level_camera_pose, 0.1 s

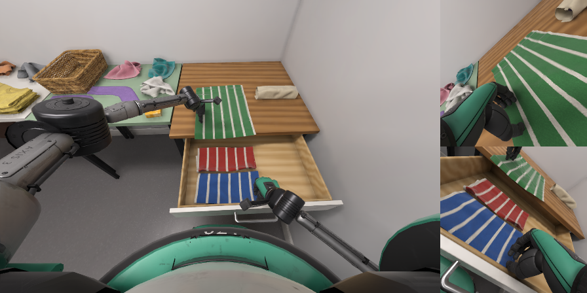R 149 589 171, 0 100 -8, -4 8 100, 9, tips 14 33 125, 21 57 126, 4 57 125, -13 58 122, -28 60 110. L -94 534 557, 0 100 1, -2 1 -100, 46, tips 15 -16 124, 21 -77 125, 4 -78 125, -12 -77 122, -28 -79 109. Base. Head 0 52. Camera 1349, 0 82 57, 100 0 0
R537647293500600492496508600009t500500500i500500500m500500500r500500500l500500500 L476634389500600501498501400046t500500500i500500500m500500500r500500500l500500500 B500500500 E500500

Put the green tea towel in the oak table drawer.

R537647296500600491496509600048t502469499i500515500m500514500r500511499l499513500 L476634389500600500498500400048m500497501
